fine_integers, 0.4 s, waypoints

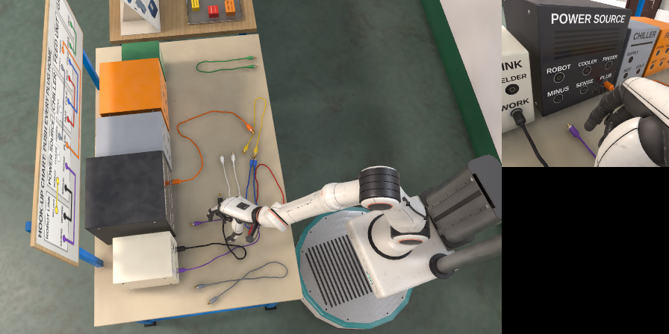R 631 -248 102, 45 13 -88, 42 -90 8, 54, tips 21 14 177, 22 118 178, 9 61 106, -14 57 94, -30 55 85. Base. Camera 693 146 1683, -15 -35 -93, -94 33 3
63139,-24802,10217,-29490,-6795,-7551,5420,2122,1437,17704,2153,11841,17770,919,6132,10558,-1396,5712,9390,-3007,5517,8492,0,0,0

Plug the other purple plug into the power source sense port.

57012,-26365,9415,-26749,-12609,-7566,5439,2171,1479,17699,2199,11889,17820,918,6133,10568,-1401,5720,9410,-3040,5525,8444,-3,0,-1
